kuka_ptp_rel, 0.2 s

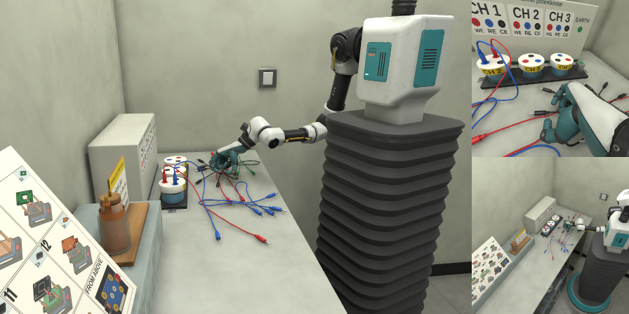R joints -14 19 110 -4 -53 74, 421 -337 38, 38 31 -87, 63 -78 0, 19, tips 17 23 107, 17 70 108, 7 43 74, -10 40 66, -22 39 60. Torso joints 452. Base. Camera 897 735 512, -42 -85 -33, -90 45 0

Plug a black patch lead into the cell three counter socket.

PTP_REL {A1 -0.01, A2 0.05, A3 -0.01, A4 0.05, A5 0.03, A6 0.04}
GRIP(16.6)
SET_index({index_x 0.2, index_y -1.1, index_z 0.0})
